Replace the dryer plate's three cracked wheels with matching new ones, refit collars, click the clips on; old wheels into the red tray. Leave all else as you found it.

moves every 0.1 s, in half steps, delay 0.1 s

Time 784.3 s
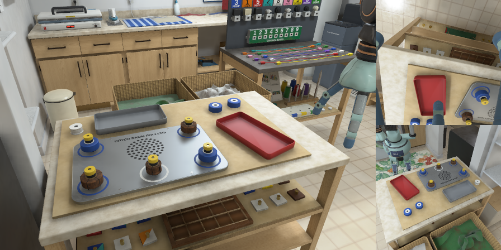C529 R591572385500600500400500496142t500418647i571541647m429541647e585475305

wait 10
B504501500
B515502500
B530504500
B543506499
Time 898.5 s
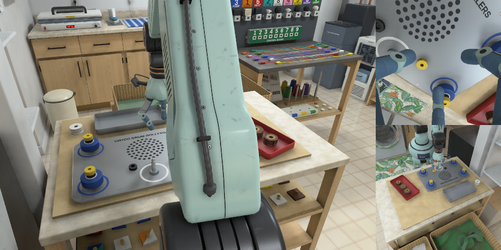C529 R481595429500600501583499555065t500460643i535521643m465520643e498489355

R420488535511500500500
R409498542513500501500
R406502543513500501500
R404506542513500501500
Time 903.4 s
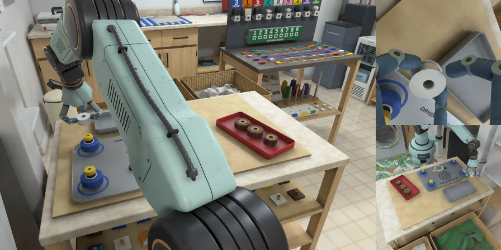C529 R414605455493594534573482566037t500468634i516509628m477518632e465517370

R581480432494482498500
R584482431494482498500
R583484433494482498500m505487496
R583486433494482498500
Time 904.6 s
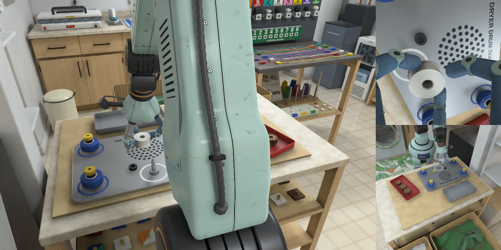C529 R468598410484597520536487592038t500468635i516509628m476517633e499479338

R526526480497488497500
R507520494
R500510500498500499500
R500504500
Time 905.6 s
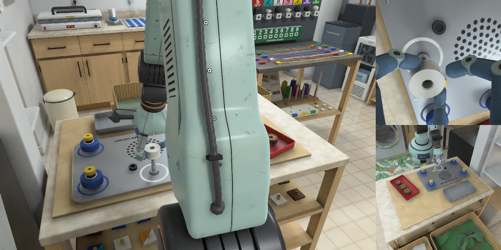C529 R473603406483597517529488595038t500468635i516509628m476517633e501479338

R499508502501500494500
R499508502
R500506500
R500506500
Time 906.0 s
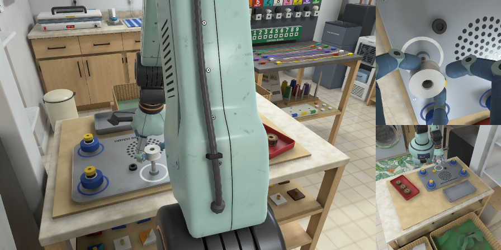C529 R473605406487597518529487595038t500468635i516509628m476517633e500480340

R500508500
R500508500
R500506500
R500508500
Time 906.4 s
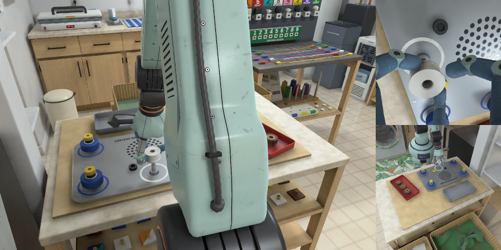C529 R473606406486597518529487595038t500468635i516509628m476517633e500480341

R500510500
R500510500
R500508500
R500510500
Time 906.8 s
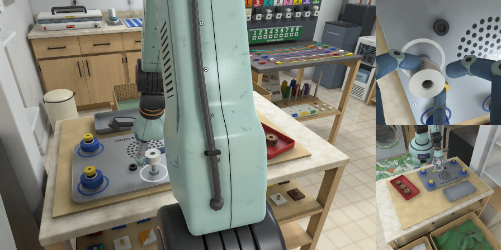C529 R473608406486597518529487595038t500468635i516509628m476517633e499481342

R501512498
R500510500
R500508500
R500510500
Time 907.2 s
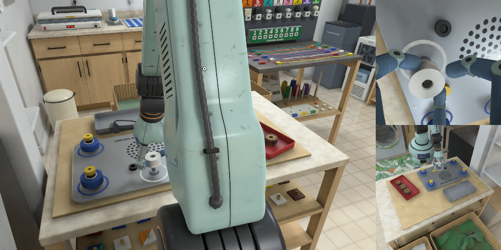C529 R473611406486598518529487595038t500468635i516509628m475516633e499482344

R500510500
R500510500
R500510500
R500510500
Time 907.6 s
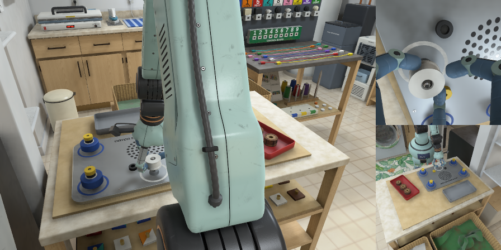C529 R473613406486597518529487595038t500468635i516509628m475516633e498483345

R500508500
R500508500
R500510500
R500510500
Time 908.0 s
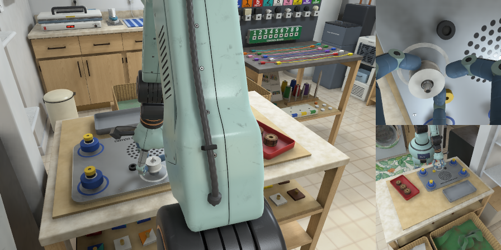C529 R473615406486597518529487595038t500468635i516509628m475516633e498484347

R500508500
hold
hold
hold
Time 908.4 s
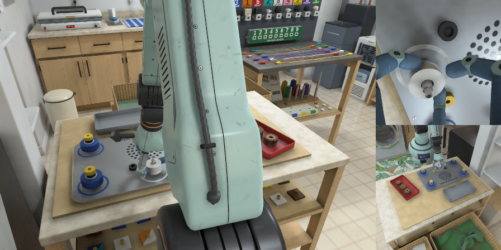C529 R473617406486597518529487595038t500468635i516509628m475516633e498484348

R500498500t500505498m504495498
R500496500t500499500m501500500
Rt500498503i502501500m498501500
Rt500496505i504502500m496502502
Rt500495506i511506507m493502505
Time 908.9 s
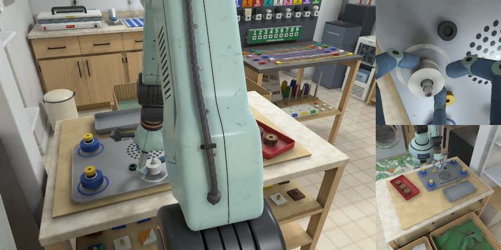C529 R473616406486597518529487595041t500465637i517510628m474518633e498484348

R500498500t500498502i512507508m494501505
R500488500t500502497i510506507m497500503
R500476500
R500466500
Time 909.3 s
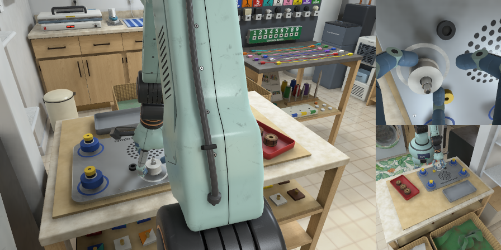C529 R473614406486597518529487595055t500464638i529517637m468519638e498484347

R500462500
R500476500t500499501i501501501
R500492500
Rt500499501
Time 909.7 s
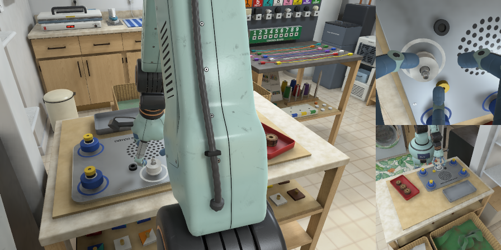C529 R473608406486597518529487595056t500464638i531518638m468519638e499481342

R500500500
R500498500498500499500t500502498i496498495m504497495
R491496501495496496500t500505495
R481494503492492492500t500504495i496498496m504497496
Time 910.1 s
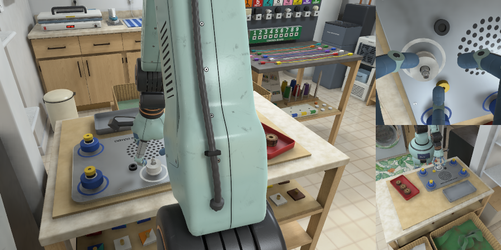C529 R473608406487598517529488595052t500465637i529517635m471517635e499481342

R463502506488488488500i497498498m503498498
R449514507482486486500t500501499i497498499m503498499
R451530508482486486500t500501500i497498500m503498500
R461540505486486487500t500502500
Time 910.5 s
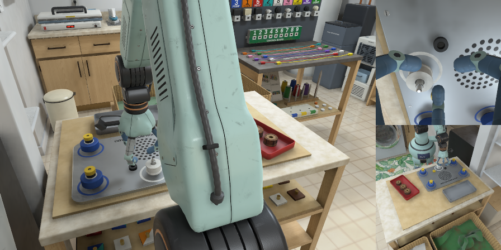C529 R464609407495600505519496598044t500469633i525515632m475514633e494484347

R478534501492492492500t500503500
R492522499t500503500
R501510498i499499499m501499499
Ri500499500m501500500
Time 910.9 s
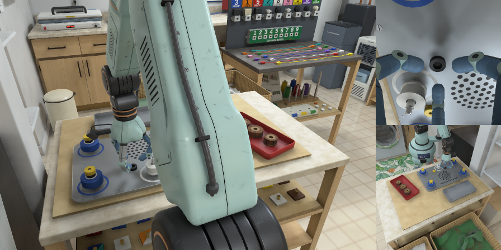C529 R460616407500600500514500599039t500472633i524514633m476513633e488490354

Rt500501500i500499500
Ri500501500
R499502502t500505500i495498500m504497500
R501512503
R501524503t500504500m505497500
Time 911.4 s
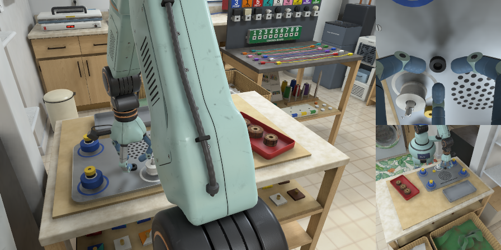C529 R460617407500600500514500599033t500475633i521512633m479512633e488490355

R501524503t500503500i496497500m505498500
R500518500t500503500i496497500m505498500
R500510500t500504500i496497500m505497500
R500504500t500504500i496498500m505497500
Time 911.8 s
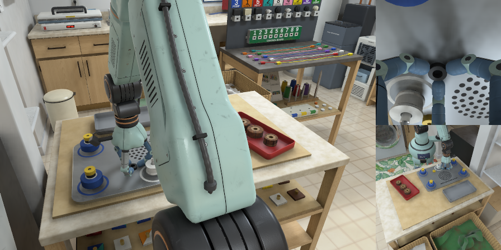C529 R460621408500600500514500599022t500480633i516509633m484509633e487493357

Rt500500499i499500499m501499499
Rt500501498i496498497m504498497
Rt500504497i494496495m506496495
Rt500505497i493496495m507496495
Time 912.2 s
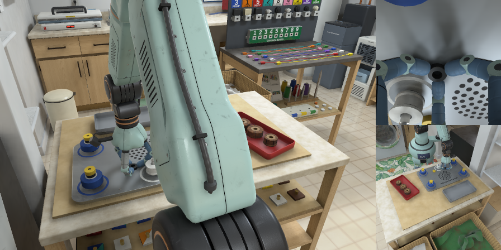C529 R460621408500600500514500599020t500480632i515508632m485508632e487493358

Ri494497497
R500498500
R500486500
R503470499
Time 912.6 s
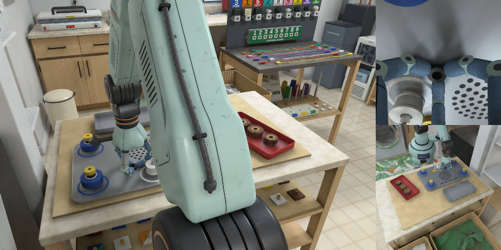C529 R460621408500600500514500599019t500481632i514508632m486508632e487493358

R512452497
R527442492
R547438487
R559442484
